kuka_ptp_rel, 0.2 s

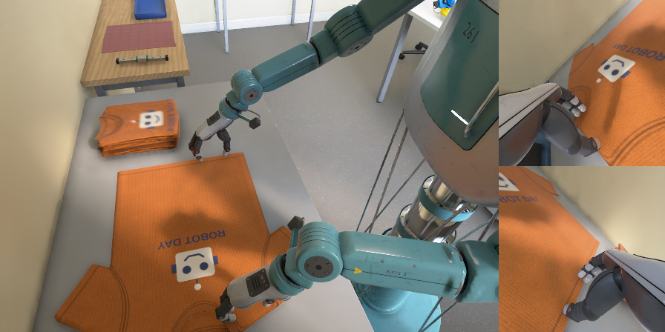R joints 43 11 -44 41 30 -35 9, 594 -180 31, 0 0 -100, 98 21 0, 55, tips 15 12 124, 21 82 125, 4 82 125. L joints 15 12 -16 78 -4 -54 32, 502 248 31, 0 -1 -100, -98 -22 0, 55, tips 15 -12 124, 21 -82 125, 4 -82 125. Torso joints 450. Base. Camera 509 475 652, -2 -70 -72, -100 3 0

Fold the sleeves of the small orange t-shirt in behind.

R: PTP_REL {A1 0.34, A2 -1.11, A3 -0.06, A4 -3.25, A5 0.83, A6 2.14, A7 -1.43}
R: GRIP(54.8)
L: PTP_REL {A1 0.20, A2 -0.48, A3 -0.15, A4 -1.99, A5 -0.60, A6 1.65, A7 0.39}
L: GRIP(54.9)
